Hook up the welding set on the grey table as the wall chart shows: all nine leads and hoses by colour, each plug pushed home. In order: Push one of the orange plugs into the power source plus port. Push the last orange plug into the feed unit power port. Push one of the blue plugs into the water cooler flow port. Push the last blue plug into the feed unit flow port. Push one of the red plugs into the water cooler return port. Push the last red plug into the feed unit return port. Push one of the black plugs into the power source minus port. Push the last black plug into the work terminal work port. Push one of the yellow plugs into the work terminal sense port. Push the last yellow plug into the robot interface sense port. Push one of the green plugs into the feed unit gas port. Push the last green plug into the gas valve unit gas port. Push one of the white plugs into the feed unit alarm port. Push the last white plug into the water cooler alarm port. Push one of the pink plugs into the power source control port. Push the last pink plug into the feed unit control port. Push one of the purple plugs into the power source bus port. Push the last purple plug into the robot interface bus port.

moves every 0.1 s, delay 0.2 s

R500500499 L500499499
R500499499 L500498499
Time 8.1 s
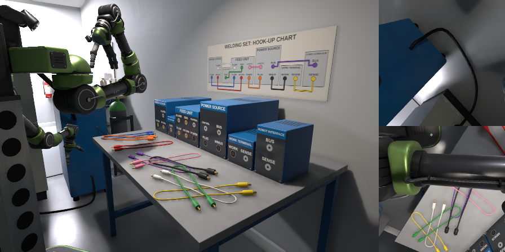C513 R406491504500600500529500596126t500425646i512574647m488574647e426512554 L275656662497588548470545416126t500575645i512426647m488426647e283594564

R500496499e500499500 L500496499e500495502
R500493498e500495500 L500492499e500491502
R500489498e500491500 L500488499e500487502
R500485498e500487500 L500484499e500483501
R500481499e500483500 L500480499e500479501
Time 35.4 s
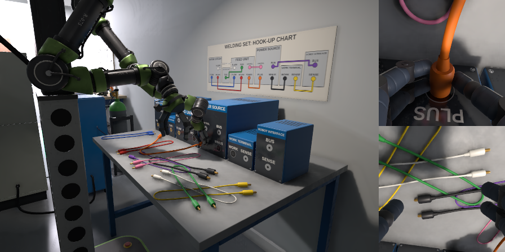C513 R486556456503600505421500561084t500449646i512550647m488550647e397499418 L516594552526595518443500582018t500517644i512482646m488482646e436500534

L498499500
hold
hold
hold
L499499500
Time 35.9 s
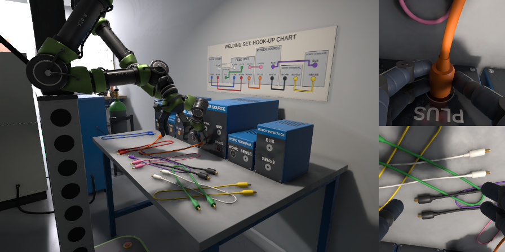C513 R486556456503600505421500561084t500449646i512550647m488550647e397499418 L516594552526595518443500582018t500517644i512482646m488482646e436500534

hold
hold
hold
Lt500477489i500519492m500519492
L498499499t500489496i500509497m500510497
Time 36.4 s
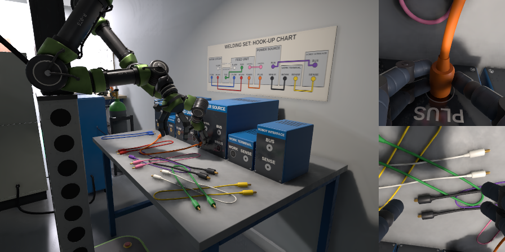C513 R486556456503600505421500561084t500449646i512550647m488550647e397500418 L516594552526595518443500582018t500517644i512482646m488482646e436500534

L497499498t500501500i500500501m500500501
L496499498t500501500i500498500m500498500
Lt500502500i500497500m500497500
Lt500503499i500496499m500496499
Lt500508500i500492500m500492500
L499499500t500509501m500493500
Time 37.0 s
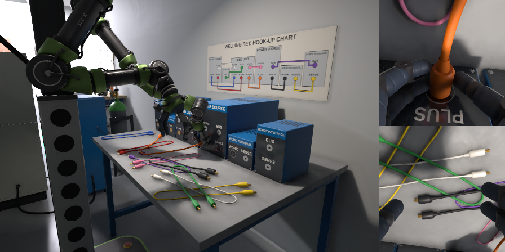C513 R486556456503600505421500561084t500449646i512550647m488550647e397500418 L516594551526595518443500582024t500521644i512480647m488479647e435501533

Lt500506501
hold
hold
hold
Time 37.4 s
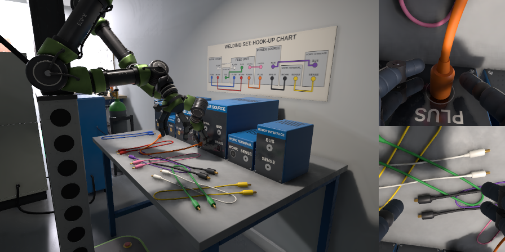C513 R486556456503600505421500561084t500449646i512550647m488550647e397500418 L516594551525595518442500582039t500529645i512473647m488472647e436501533

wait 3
L493492497
L485482493
L471474497500498500500
L458471508500495500500
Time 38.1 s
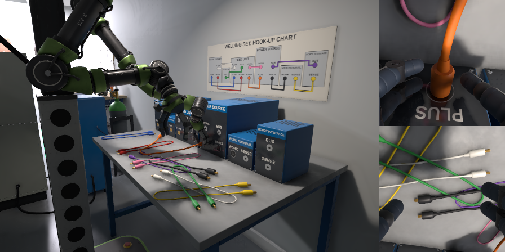C513 R486556456503600505421500561084t500449646i512550647m488550647e397500418 L514592550525595518442500582040t500529645i512472647m488472647e431503533

L451477524499491500500
L450486539499487500500
L452495549499484500500
L454500553499482500500
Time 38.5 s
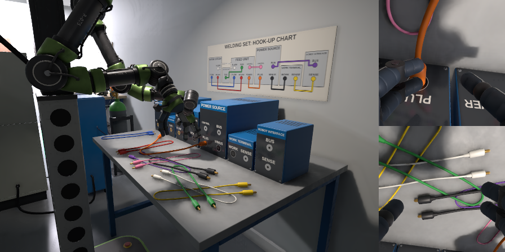C513 R486556456503600505421500561084t500449646i512550647m488550647e397500418 L499583556524595519435501576040t500529645i512472647m488472647e413512537

L455502554499480500500
L456502554500479500500
L456502554500478500500
L456502554500478500500
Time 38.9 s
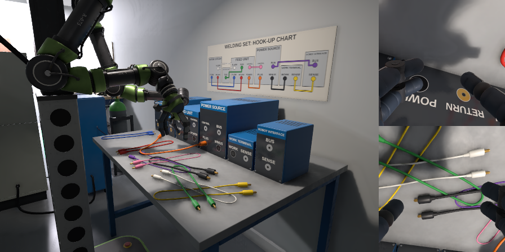C513 R486556456503600505421500561084t500449646i512550647m488550647e397500418 L484584575519595523420502559040t500529645i512472647m488472647e403516541

L456502554500478500500
L456501554500479500500
L456502553500480500500
L457503553500481500500
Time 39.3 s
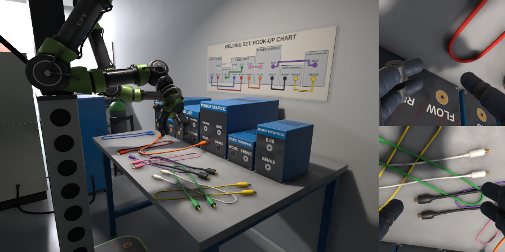C513 R486556456503600505421500561084t500449646i512550647m488550647e397500418 L468584594513596526407503536040t500529645i512472647m488472647e397517544

L459505550500483500500
L462507545500485500500
L468509536500489500500
L474510527500492500500
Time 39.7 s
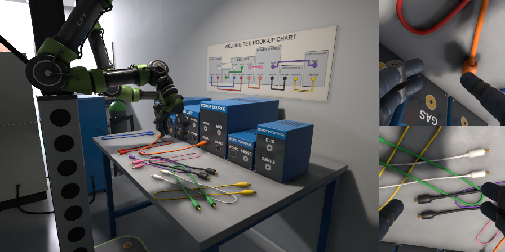C513 R486556456503600505421500561084t500449646i512550647m488550647e397500418 L454586612508596527401503516040t500529645i512472647m488472647e395517548

L483509517
L491505509501498500500
hold
hold
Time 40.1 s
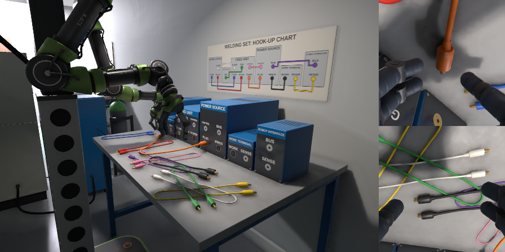C513 R486556456503600505421500561084t500449646i512550647m488550647e397500418 L447589619506596528400504509040t500529645i512472647m488472647e395516550

L499499499
hold
L499502500t500496501i500503500m500504500
L500511502499501500500t500497499i500503499m500504499
L500520504499502500500t500488496i500511497m500511497
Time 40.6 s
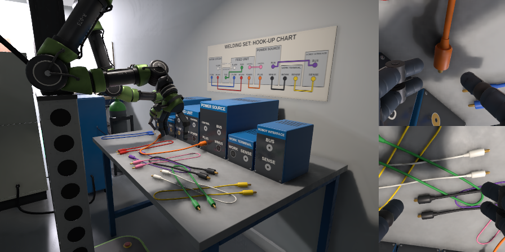C513 R486556456503600505421500561084t500449646i512550647m488550647e397500418 L447590619506596528400504509039t500528645i512473647m488473647e395516550

L501527505t500496499i500503499m500503499
L501528504499502500500t500491498i500507499m500507499
L500525502t500505503i500496502m500496502
L499520500
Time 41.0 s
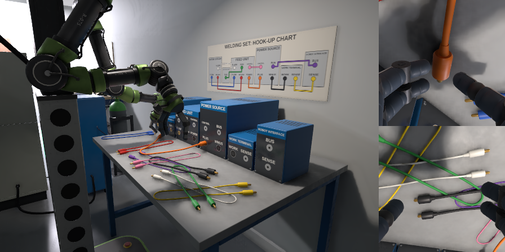C513 R486556456503600505421500561084t500449646i512550647m488550647e397500418 L447598621506596527401503511023t500520643i512480645m488480645e398516552

L499512500
hold
Lt500501500
hold
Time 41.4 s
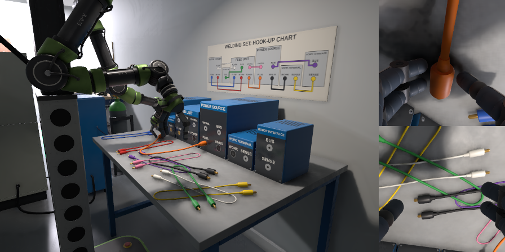C513 R486556456503600505421500561084t500449646i512550647m488550647e397500418 L447603621507596527401504512032t500525646i512476646m488476647e400515554

hold
Lt500494500i500505500m500505500
Lt500488500i500512500m500512500
Lt500493498i500506499m500506499
Lt500484493i500513496m500513495
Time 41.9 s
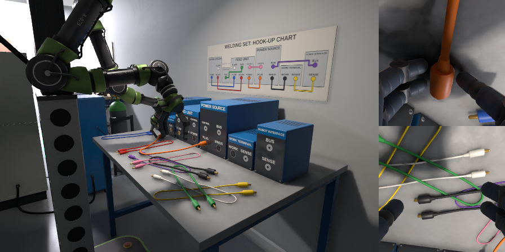C513 R486556456503600505421500561084t500449646i512550647m488550647e397500418 L447603621507596527401504512023t500520646i512479647m488480647e400515554

Lt500476487i500519492m500520491
Lt500475488i500520492m500521491
Li500521492
Lt500477489m500522491
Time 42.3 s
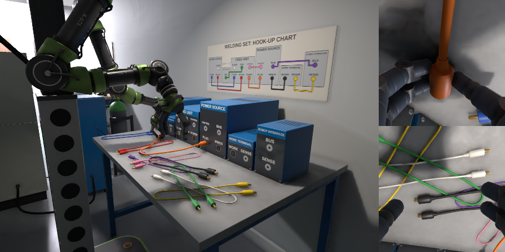C513 R486556456503600505421500561084t500449646i512550647m488550647e397500418 L447603621507596527401504512018t500517644i512481646m488482646e400515554

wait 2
L505488492501502501500
L512475484501504501500
L521463473501510500500t500482493i500517494m500517493
L527459464500515500500t500484494i500516494
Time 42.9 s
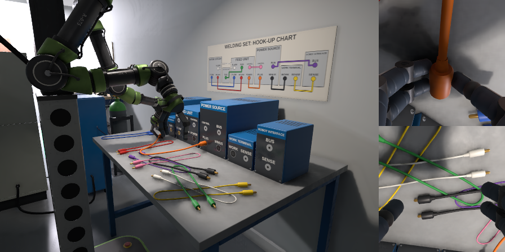C513 R486556456503600505421500561084t500449646i512550647m488550647e397500418 L449600619507596527401503514018t500517644i512482646m488482646e399515552

L531466454500521501500t500481492i500518493m500519493
L533475448501524501500t500478490i500520492m500520492
L534487444501526501500t500477489i500521491m500521491
L534495442501527500500
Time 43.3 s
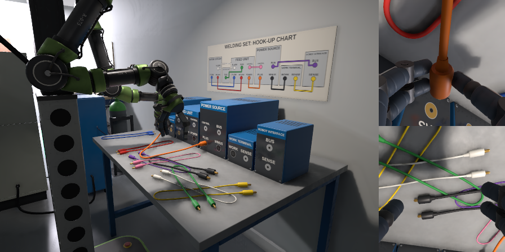C513 R486556456503600505421500561084t500449646i512550647m488550647e397500418 L459588605511596526406502535018t500517644i512482646m488482646e394517545

L535499441500527500500
L534501440500527500500
L535502441500525500500
L536504443500523500500
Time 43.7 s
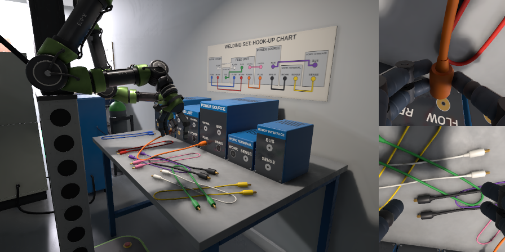C513 R486556456503600505421500561084t500449646i512550647m488550647e397500418 L472587584518596522422500563018t500517644i512482646m488482646e393517541

L539509455500518500500
L540513469500514500500
L535516488
L527515500
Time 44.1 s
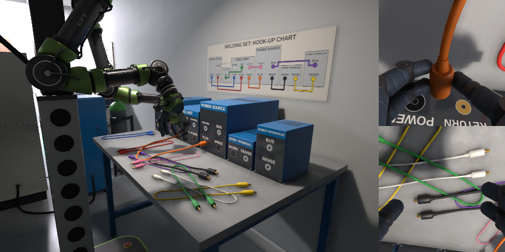C513 R486556456503600505421500561084t500449646i512550647m488550647e397500418 L486590568522596518439499579018t500517644i512482646m488482646e400516539

L515510505
L506504504
hold
Lt500483493i500517493m500517493
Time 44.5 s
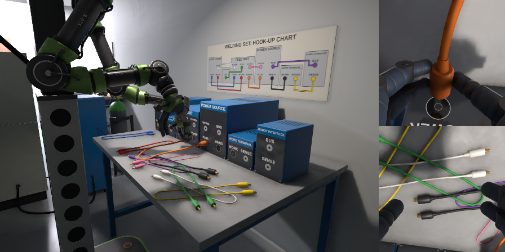C513 R486556456503600505421500561084t500449646i512550647m488550647e397500418 L493594568523596517442500581018t500517644i512482646m488482646e408514540

Lt500485494i500515494m500516494
hold
L501499501
L504499504500501499500
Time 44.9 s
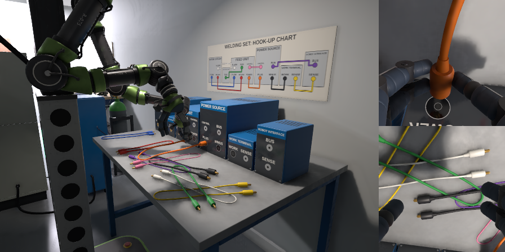C513 R486556456503600505421500561084t500449646i512550647m488550647e397500418 L493594568523596517442500581018t500518644i512482646m488482646e408514540

L507499506500502499500
L508499507501502499500
L509498507501502499500
L509498507
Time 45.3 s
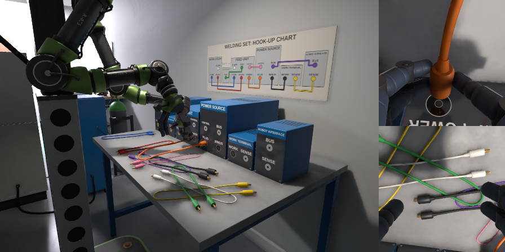C513 R486556456503600505421500561084t500449646i512550647m488550647e397500418 L495594570524596517443500582018t500518644i512482646m488482646e410514540

L510498508
L509498508
L510498507
L511498507t500482493i500517493m500517493
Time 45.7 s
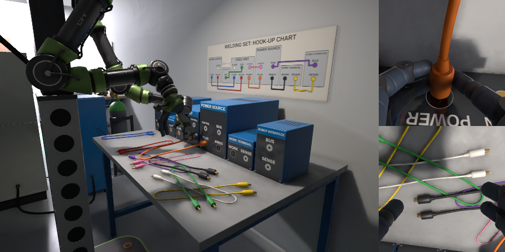C513 R486556456503600505421500561084t500449646i512550647m488550647e397500418 L498594573525595517444500583018t500518644i512482646m488482646e413512541

L510498507t500480492i500519492m500519492
L510497507t500477490i500521491m500521491
hold
L507499505
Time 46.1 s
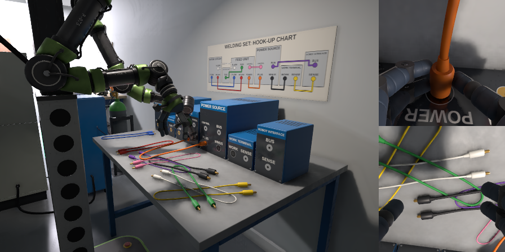C513 R485556455504600505421500561084t500449646i512550647m488550647e397500418 L500594574524596517444500583018t500518644i512482646m488482646e416511542

hold
hold
L504498503
L500498500
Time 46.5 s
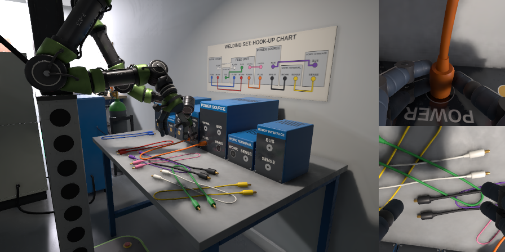C513 R485556455504600505421500561084t500449646i512550647m488550647e397500418 L500594574524596517444500583018t500517644i512482646m488483646e417511542

L498498499
L497499498
L496499497
hold
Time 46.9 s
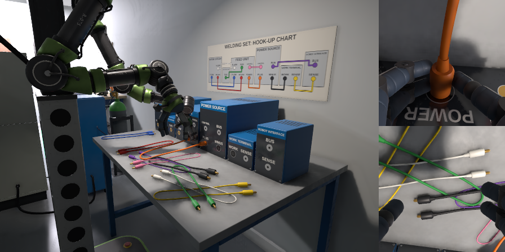C513 R486556456503600505421500561084t500449646i512550647m488550647e397500418 L500594574525595517444500583018t500517644i512482646m488483646e415512542

Lt500480492i500519492m500519492
Lt500478490i500521491m500521491
hold
Lt500477490
L499499500500500500500
hold
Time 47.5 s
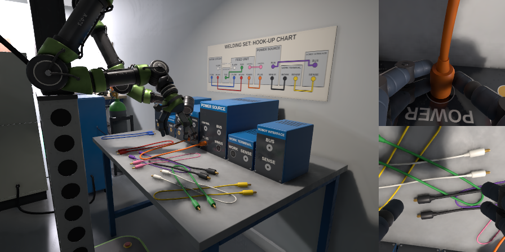C513 R486556456503600505421500561084t500449646i512550647m488550647e397499418 L500594574525595517444500583018t500518644i512482646m488483646e415512542

hold
L498499499
L499499500
hold
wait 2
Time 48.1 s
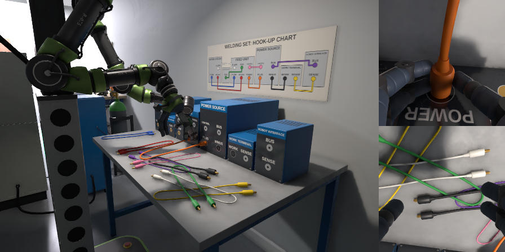C513 R486556456503600505421500561084t500449646i512550647m488550647e397500418 L500594574525595517444500583018t500518644i512482646m488483646e415512542

Lt500479491m500520492
L498499499t500489496i500510496m500510496
L497499498t500501500i500500501m500500501
L496499498t500502500i500498500m500498500
Lt500502500i500497500m500497500
Lt500503499i500496499m500496499
Lt500504500i500496500m500495500
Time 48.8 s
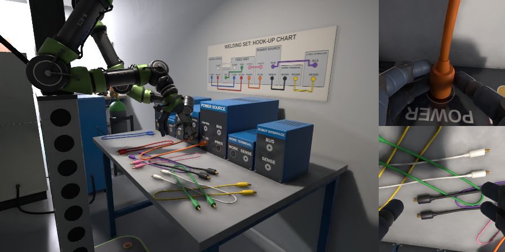C513 R486556456503600505421500561084t500449646i512550647m488550647e397500418 L500594573525595517444500583023t500521645i512480646m488480647e414512542

Lt500504501i500496500
Lt500503501
hold
hold
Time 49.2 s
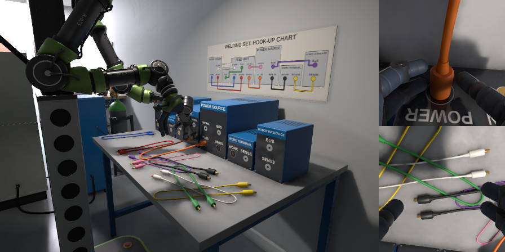C513 R486556456503600505421500561084t500449646i512550647m488550647e397500418 L500594573525595517444500583032t500525645i512475646m488476646e414512541

hold
Lt500501500
L493492497
L484481493
L470473497499501500500
L459471509499501501500
